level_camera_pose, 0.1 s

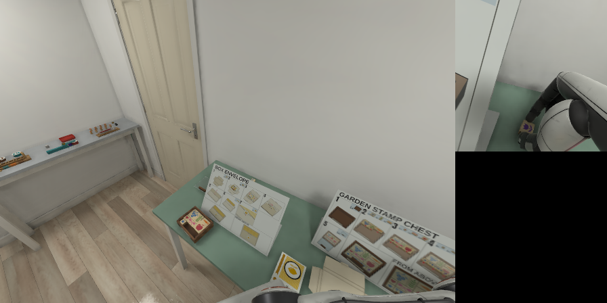R 887 814 228, -15 97 19, 78 0 63, 10, tips 21 42 176, 22 85 178, 9 62 99, -14 57 88, -30 57 79. Base. Camera 845, 0 57 82, 100 0 0
R722703307485597519578500563010t500500500i500500500m500500500r500500500l500500500 B500500500

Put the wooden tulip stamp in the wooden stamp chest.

R721698306486597520579499561000t501509498i501492497m500500496r500501496l500501497
